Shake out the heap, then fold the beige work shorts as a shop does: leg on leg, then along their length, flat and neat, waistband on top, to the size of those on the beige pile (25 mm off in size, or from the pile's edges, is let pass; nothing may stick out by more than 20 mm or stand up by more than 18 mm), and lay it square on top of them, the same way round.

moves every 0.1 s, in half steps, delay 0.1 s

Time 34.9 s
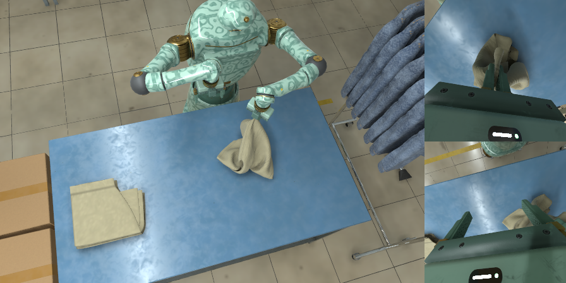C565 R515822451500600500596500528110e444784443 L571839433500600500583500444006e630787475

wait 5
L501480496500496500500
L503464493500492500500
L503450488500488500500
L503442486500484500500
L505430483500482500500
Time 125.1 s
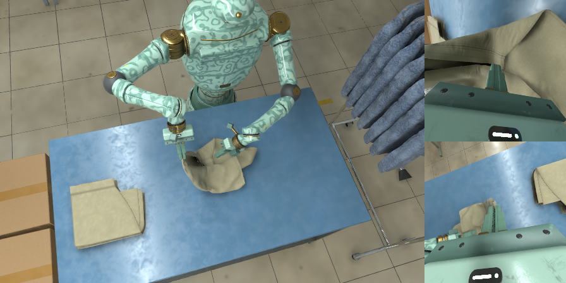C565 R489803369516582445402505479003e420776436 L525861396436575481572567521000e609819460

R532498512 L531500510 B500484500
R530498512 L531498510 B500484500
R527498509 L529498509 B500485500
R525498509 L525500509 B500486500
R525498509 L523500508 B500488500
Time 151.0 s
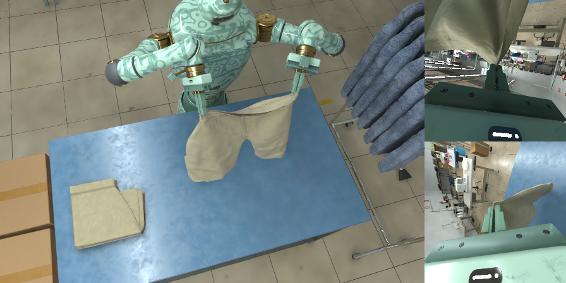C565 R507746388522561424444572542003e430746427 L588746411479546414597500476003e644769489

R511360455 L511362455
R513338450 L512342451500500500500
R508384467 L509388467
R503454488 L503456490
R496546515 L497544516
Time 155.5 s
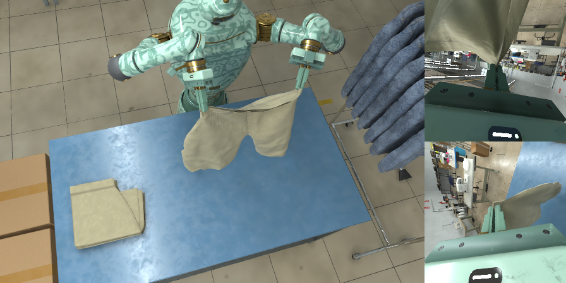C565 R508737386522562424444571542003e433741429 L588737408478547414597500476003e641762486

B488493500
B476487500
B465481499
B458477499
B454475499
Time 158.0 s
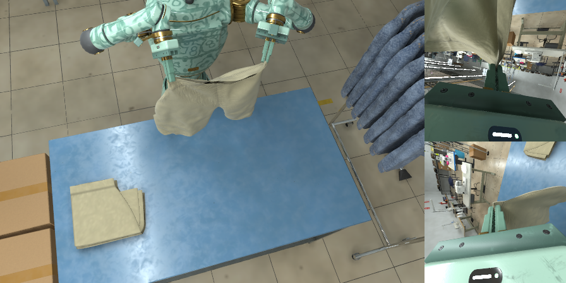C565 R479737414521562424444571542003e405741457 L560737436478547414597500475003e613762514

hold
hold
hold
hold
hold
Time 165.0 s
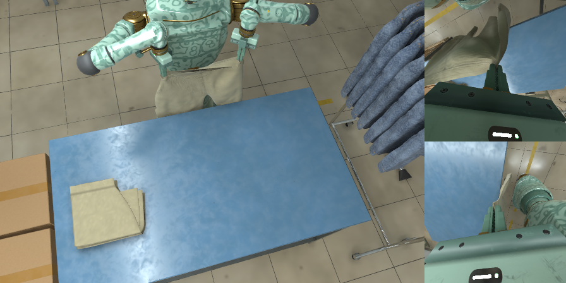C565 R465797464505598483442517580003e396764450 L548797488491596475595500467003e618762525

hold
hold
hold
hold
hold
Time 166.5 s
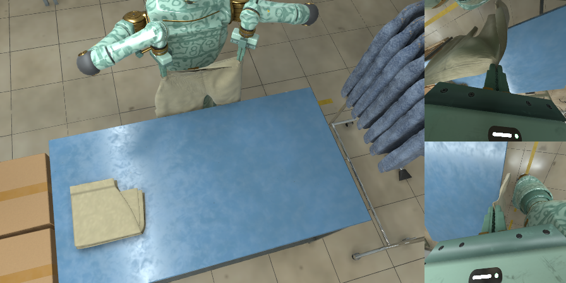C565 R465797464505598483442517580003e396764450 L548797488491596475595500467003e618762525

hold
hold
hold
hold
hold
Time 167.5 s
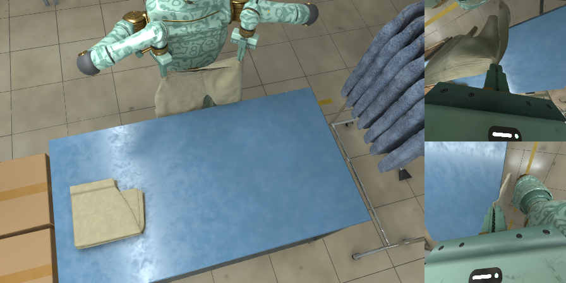C565 R465797464505598483442517580003e396764450 L548797488491596475595500467003e618762525

hold
hold
hold
hold
hold
hold
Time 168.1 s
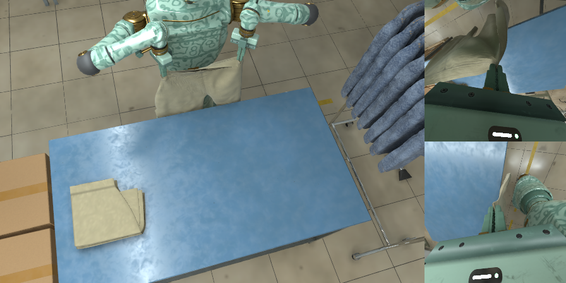C565 R465797464505598483442517580003e396764450 L548797488491596475595500467003e618762525

hold
hold
hold
R502512492 L502512492
R502526484498502499500 L505526483498496499500
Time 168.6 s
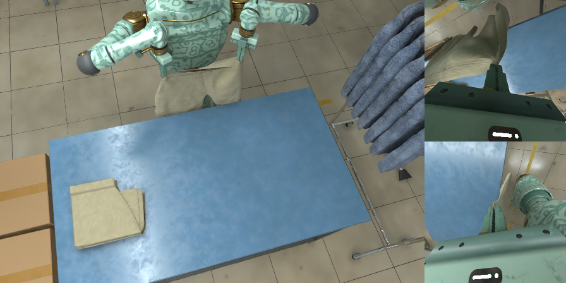C565 R465797464505598483442517580003e396764450 L548797488491596475595500467003e618762525

R504534478496502499500 L507534477498494499500
R507536477494502498500 L507536477498494499500
R508538473494502498500 L507538475496494501500
R508542471494504498500 L509542469496494501500
R509544467497504497500 L510544465496494501500
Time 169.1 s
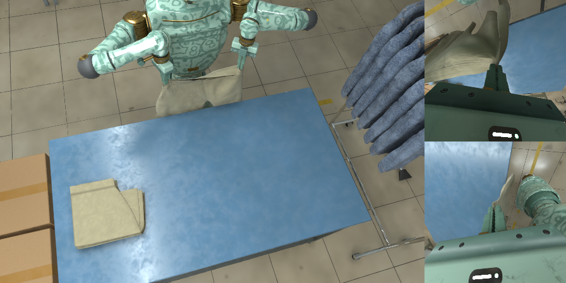C565 R466806458506598480443520580003e395770450 L549806482492596473596500472003e619768523

R510546465495504496500 L510546463496494501500
R509546461492504498500 L513546462496492501500
R510548459492504498500 L513548460496492501500
R513548456495504496500 L513548456496492501500
R513548454493504496500 L514548452496490501500
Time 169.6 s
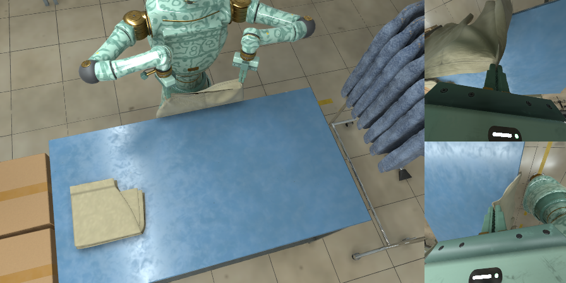C565 R469819448507597475447525581003e395778449 L552819472493595470597500478003e620778521

R512548449492504498500 L514548450494490500500
R514546450492504498500 L515548448494492500500
R515546446491504495500 L517546447494492500500
R516546444489504495500 L518546443491492502500
R517546440489504495500 L517546440491492502500
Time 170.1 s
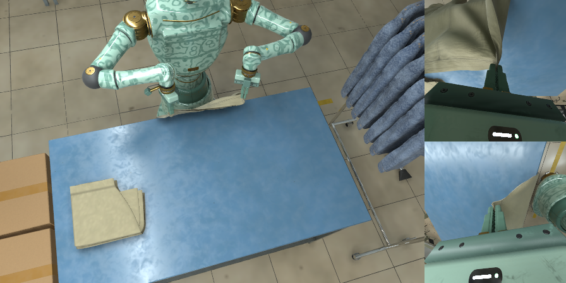C565 R473832435509595469451531581003e396786448 L556832458495594465599500485003e618788518

R518546438491504495500 L518546438492492500500
R518544437491504495500 L518544437490494499500
R519542435489504495500 L521542435489494501500
R519538433489504495500 L521538433491492502500
R519534433489504495500 L519534433492492500500
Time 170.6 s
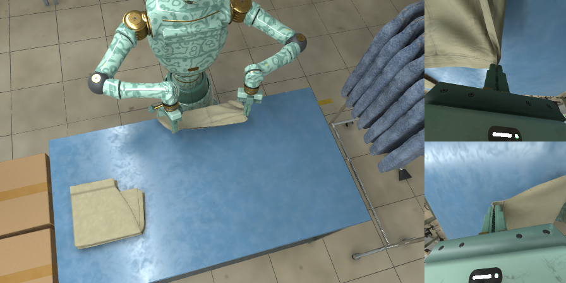C565 R478845418511592461455539580003e399794448 L560845442496591459600500491003e615797514

R519530433489504495500 L519530433492492500500
R519526433489504495500 L519526433489492501500
R519520435489502495500 L521522433489494501500
R519520435489502495500 L519520435487494501500
R516518436489502495500e525508493 L519518435488494499500
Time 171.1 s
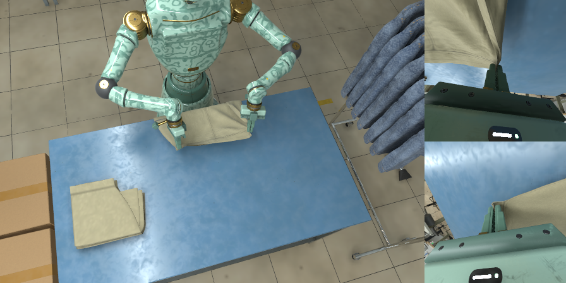C565 R483853401513588454459547578003e406801446 L565853425499588452600500497003e610804509

R518516438491502495500e528496489 L518516437490494499500
R518512438491502495500e530498490 L520514439490494499500
R517512442490502497500e531508494 L517512442490494499500
R516510444490502497500e530512496 L515510446490494499500
R515508448491500495500 L515506448492494500500
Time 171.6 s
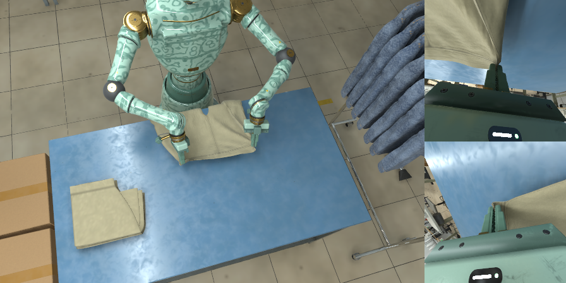C565 R487858384515584447463554575003e414803444 L570858408501583445600500502003e603808502

R514506452491500495500 L516506451492496500500
R513504454492502498500 L513504454492496500500
R512504460494502498500e533498495 L512504460494496500500
R510502465494500498500e526490495 L510502465494496500500
R504500478e514492496 L506500479
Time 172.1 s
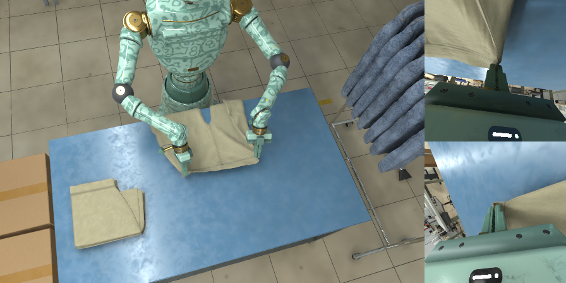C565 R491860371516580442465559572003e422805443 L574860395503580440600500506003e597810496

Re505498497 L502498494
hold
hold
hold
hold
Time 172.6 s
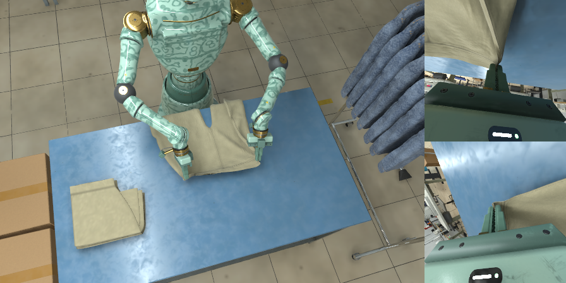C565 R492860369517579441465561571003e424804443 L574860392504579438600500507003e595810495

hold
hold
hold
hold
hold
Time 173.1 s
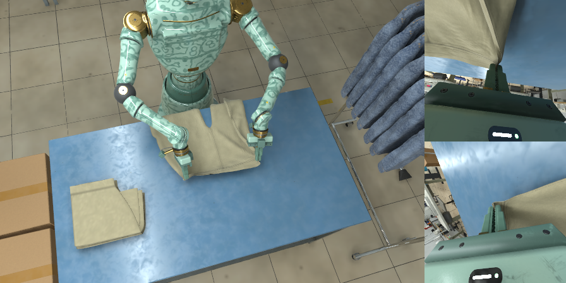C565 R492861369517579441465561571003e424804443 L574861392504579438600500507003e595810495

hold
hold
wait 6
B501500500
B503500500
B506500500
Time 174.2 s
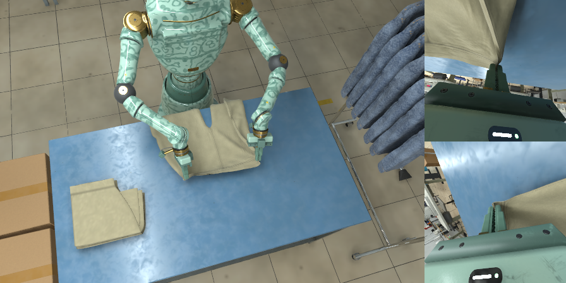C565 R492860369517579441465561571003e424804443 L575860392504579438600500507003e595810495

B509500500
B512500500
B514500500
B516500500
B518500500
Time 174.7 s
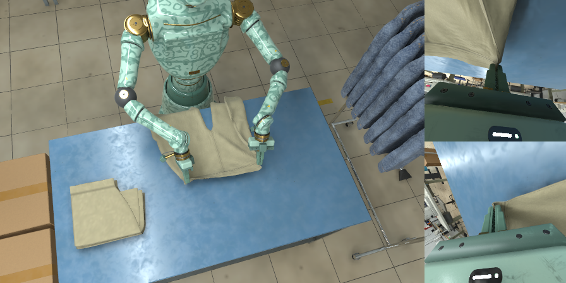C565 R493861363517579441465561571003e425804438 L576861387504579438600500507003e597810490

B519500501
B520500501
B521500500
B522500500
B522500500
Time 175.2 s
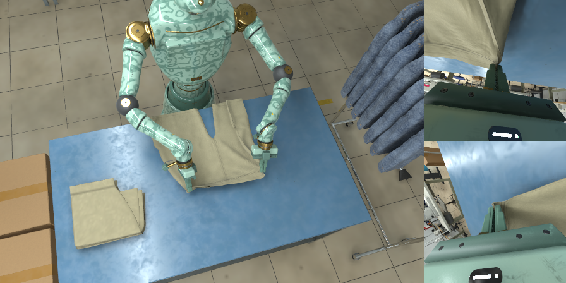C565 R497860353517579441465561571003e428804428 L579860377504579438600500507003e599810480

B522500500
B521501500
B519501500
B518500500
B516500501
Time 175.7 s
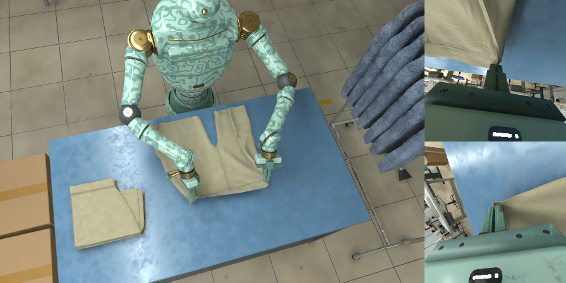C565 R500861342517579441465561571003e432804417 L583861366504579438600500507003e603810469

B514500501
B512500500
B510500500
B507500500
hold
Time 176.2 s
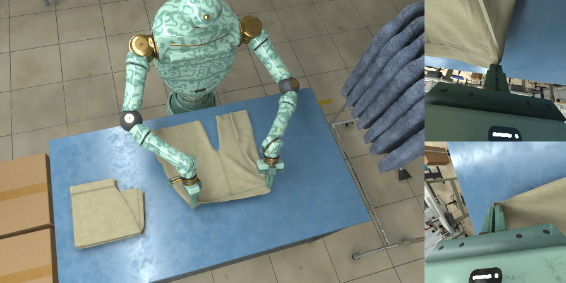C565 R502861336517579441465561571003e434804410 L585861360504579438600500507003e605810463

hold
hold
hold
hold
hold
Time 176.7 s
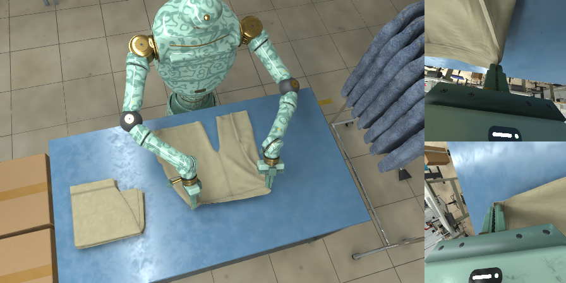C565 R502861336517579441465561571003e434804409 L585861360504579438600500507003e605810462

hold
R500506500502500501500 L500508500502498501500
R500516500506502502500 L500518500506496500500
R501526498508504500500 L501526498510496501500
R501530498510504501500 L501528498512494501500
R499530498510502501500 L501530498512494501500
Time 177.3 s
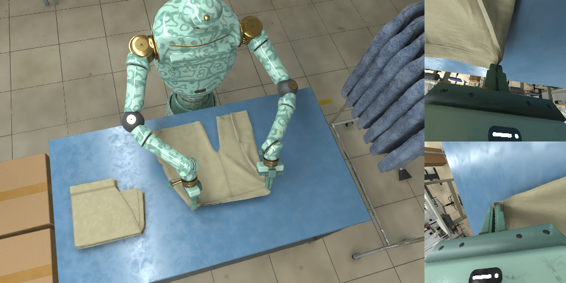C565 R502864335516581444465558574003e436805410 L585864359505581442600500509003e603811460

R498528499510502503500 L499530498510494501500
R498526499510502503500 L499526498508494500500
R500522500508502500510 L500522500508496500510
R501512498504502499506 L502512501506498500506
hold
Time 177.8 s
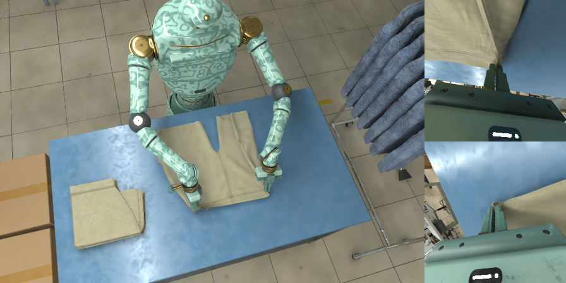C565 R502871335514586451466551579013e442807410 L585872358507586450599500514013e596812456

R500498500500500500507 L501496498500500500507
R500496500
hold
hold
hold
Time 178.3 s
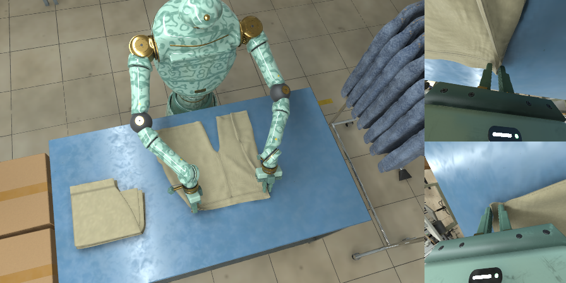C565 R502872334514586452466550580015e444808410 L585872358507587451599500514015e594812455

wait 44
R500500500500500500507 L499498502498500499507
L500498500
R500498500 L500498500500500500500
hold
L500498500
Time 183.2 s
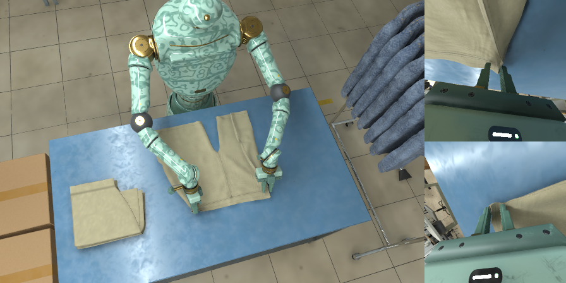C565 R502872334514586452466550580022e444808410 L585872358507587450599500514022e595812455

R502496492 L503496490
R505494483500500500504 L505494483500500500504
R507492477 L504494478
R506490479499500502500 L506492481500500500505
R501480490499496504500 L507478492
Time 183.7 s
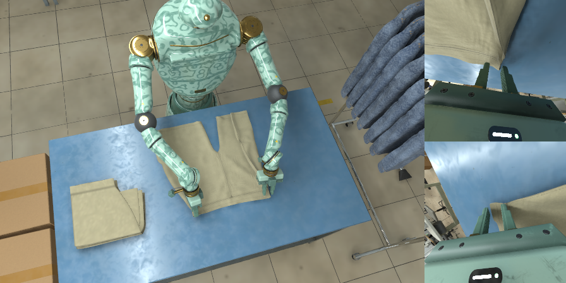C565 R503871330514587452466550580026e448807410 L586871354507587451599500514027e591810453

R494468498499492504503 L508466502
R488460505500490506500 L512456510
R486458506500488506500 L511452512500500500503
R485454508500488508500 L513448514
R483452510500486508500 L513446518
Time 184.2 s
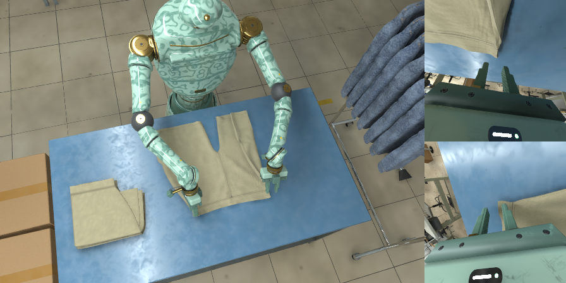C565 R501862330514587453457548577029e446802409 L589861355507587451599500514030e594807453

R480450511502484509500 L514448523e541476518
R480450513502484509504 L516454525500500500503
R477452516501482511500 L517460528504498501500
R474454517503478511500 L518466532508498502500
R472454519505476512500 L519468537510496503500
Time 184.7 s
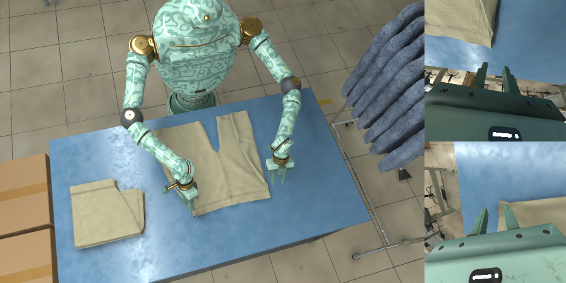C565 R496849333513588455442544569033e436795407 L593849361507587452599500515033e604802458

R471456523505476512500 L517470540510496503500
R467456528505474512500 L518472547512496503500
R466454532505474512504 L518472553512496501504
R463456533505474512500 L519472557512496501500
R460458536505474512500 L517474563512496501500
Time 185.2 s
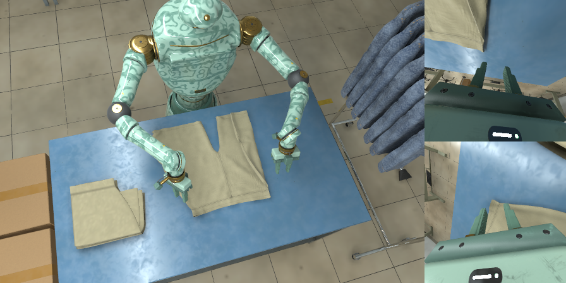C565 R488837340513591461423534554037e425786408 L598842373507592460598500518037e612798464

R460460538505474512500 L517478565512496503500
R459462540505474512503 L515480569512496503503
R459464542505474512500 L517480571512496503500
R459466542505476512500 L516482573512496501500
R458470544505478512500 L514486575512496501500
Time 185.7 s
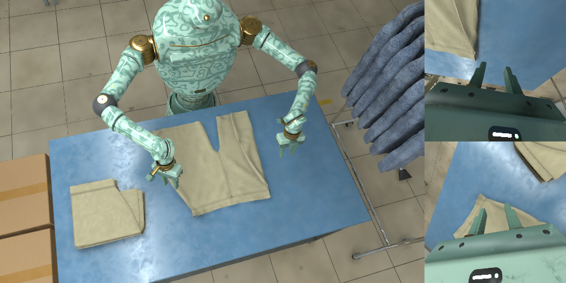C565 R477827350512594467409523535040e413778412 L602836391506595470597501522040e622794474

R458474544505478510500 L514490575512496503500
R459476542504478509500 L512492572510496503500
R459478540504480509504 L513492570510496503504
R461482541504482509500 L512494566510496501500
R464484538504484507500 L511496562508498502500
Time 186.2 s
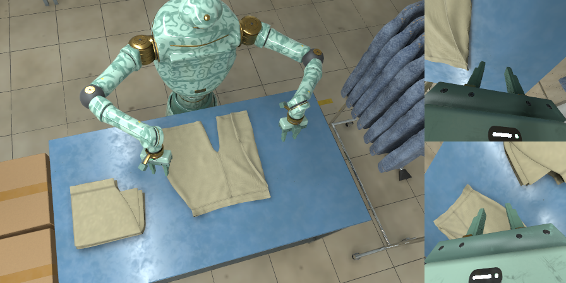C565 R466821361509596472402514516044e402773418 L606834410506597478597500526044e629790487

R469486535504484507500 L509500557508498502500
R475490530502486507500 L506500550506498502500
R485494516 L504500530504498501500
R492498506502498501500
L500500500
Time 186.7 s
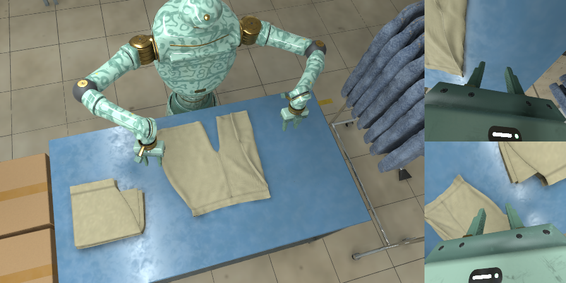C565 R459818368507596474401509506044e395772422 L607834422505598483596500528044e633788497

hold
hold
hold
L479502508502500501500
L458504515504500501500
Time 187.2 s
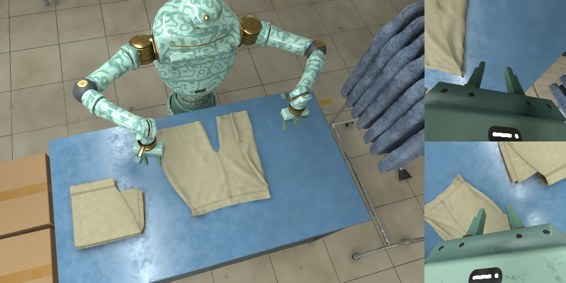C565 R459818368507597475401509506044e395771423 L607834422505598483596500528044e633788497

R500500500 L442506521504500499500
L435510523506500502500
L428516525506500502500
L423522528506500502500
L421526529508500502500
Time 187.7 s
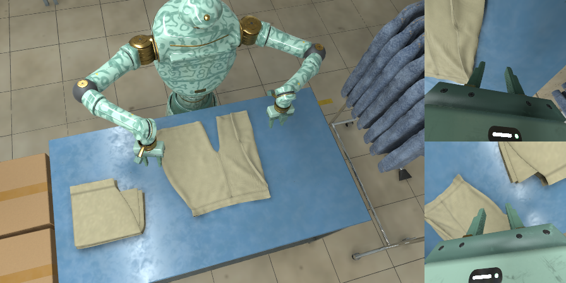C565 R459819368507597475401509506044e395772422 L591837427504599487596500528044e632788493

L419528527507500504497
L420532525507500504500
L424536524508500502500
L427538523508500502500
L431542522508500502500
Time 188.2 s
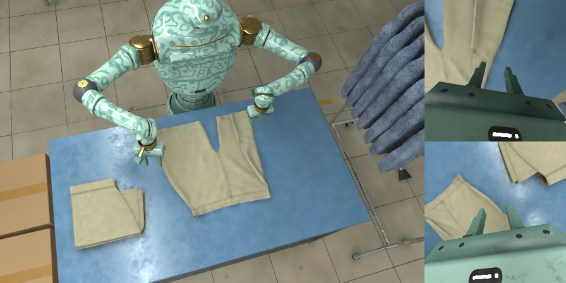C565 R459819368507597475401509506044e395772422 L570846434502600494596499528041e627791483

L438546520507500504500
L446544515505500504500
L454540514504500501500
L462534510504500501500
L477520506
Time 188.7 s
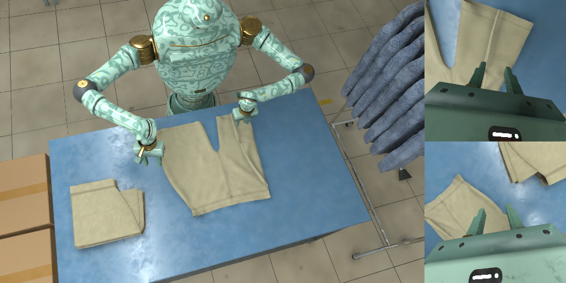C565 R459819368507597475401509506044e395772422 L556857438501600499596499528041e620798473

hold
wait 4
L500500500
hold
L500500500
hold
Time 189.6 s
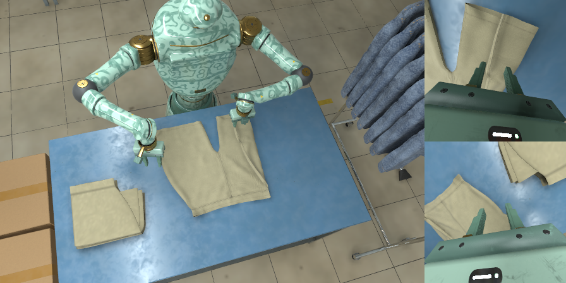C565 R459819368507597475401509506044e395772422 L554859438500600500596500528041e618800471

hold
L500510500
L500522500
L499534502
L500540500
L499542502
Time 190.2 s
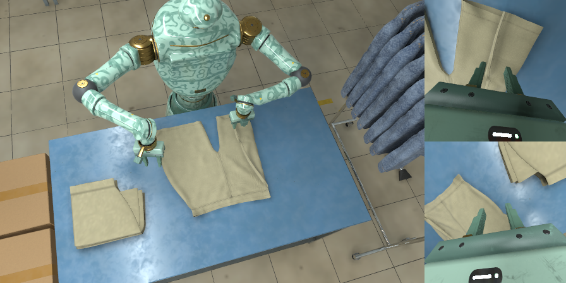C565 R459819368507597475401509506044e395772422 L554864438500600500596500528041e618803472

L499540502
L500536500
L498528499500500500492
L496516501
L496504501498500499488
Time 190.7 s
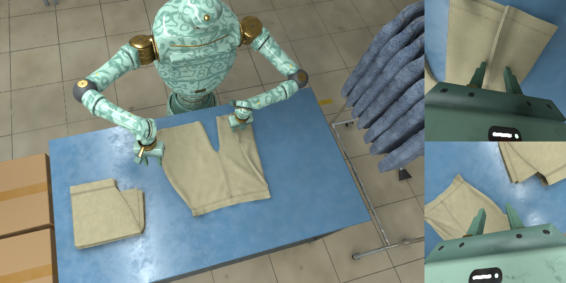C565 R459819368507597475401509506044e395772422 L554874438500600501596500528033e616809473

L496498499
L494498498500500500493
L494500498
L496500499500500500493
L496498501
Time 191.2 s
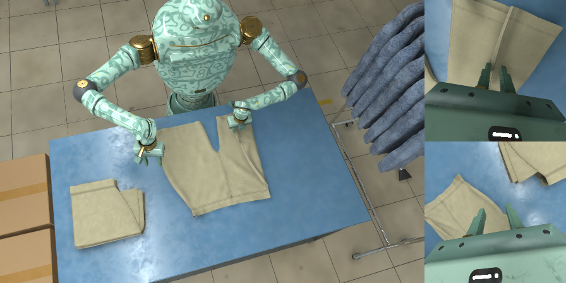C565 R459819368507597475401509506044e395772422 L552874438500600500596500528013e615810472

L494498500500500500493
L494500500500500500493
L494500498500500500495
L494500498
L494498500
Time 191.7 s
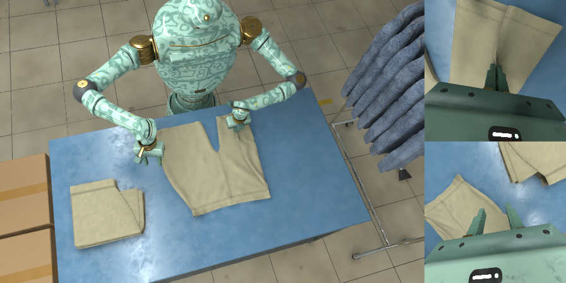C565 R459819368507597475401509506044e395772422 L551874437501600500596499528002e614810471

hold
hold
L500500500
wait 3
L503484503
L507470504
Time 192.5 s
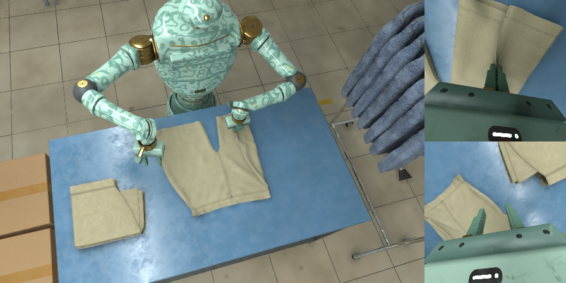C565 R459819368507597475401509506044e395772422 L550874437501600500596499528002e614810471

L512462503
L513460504
L519462507
L523466507499500502500
L529470508498502506500
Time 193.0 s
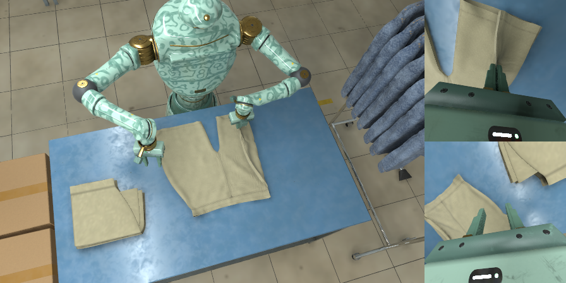C565 R459819368507597475401509506044e395772422 L554864439500600500596500528002e617803472

L537474511497500512500
L546478515496500513500
L551480517496500513500
L556484516496500515500
L556488516496500515500
